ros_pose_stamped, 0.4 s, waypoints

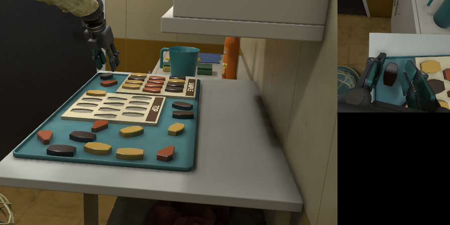R 564 271 59, 9 48 -87, 98 -17 0, 45. Camera 1108 -1146 390, -20 92 -32, 97 23 5
pose: {position: {x: 0.5638, y: 0.2712, z: 0.0594}, orientation: {x: -0.741, y: -0.622, z: -0.195, w: 0.161}}
gripper: {position: 0.0447}

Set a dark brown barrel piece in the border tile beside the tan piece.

pose: {position: {x: 0.5620, y: 0.2749, z: 0.0553}, orientation: {x: -0.735, y: -0.630, z: -0.190, w: 0.164}}
